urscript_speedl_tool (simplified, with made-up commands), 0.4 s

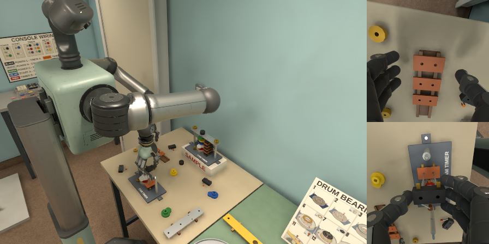R -164 787 843, 0 100 0, -78 0 -62, 45, tips 0 -30 145, 23 26 146, 0 32 147, -23 27 146. L -210 885 1179, -2 100 -2, 72 2 69, 83, tips 0 51 145, 23 -50 147, 0 -50 147, -23 -50 147. Base. Camera 939, 0 53 85, 100 0 0

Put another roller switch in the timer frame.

right: speedl(in_tool([0.000, 0.000, 0.000, 0.00, 0.00, 0.00]), a=5)
right: rq_move(194)
right: set_thumb([0.000, 0.000, -0.001])
right: set_index([0.000, 0.000, 0.000])
right: set_middle([0.000, -0.002, 0.000])
right: set_ring([0.000, -0.002, 0.000])
left: speedl(in_tool([-0.004, 0.001, 0.001, 0.00, 0.00, 0.00]), a=5)
left: rq_move(84)
left: set_thumb([0.000, 0.000, 0.000])
left: set_index([0.000, 0.000, 0.000])
left: set_middle([0.000, 0.000, 0.000])
left: set_ring([0.000, 0.000, 0.000])
set_base([0.000, 0.000, 0.000])
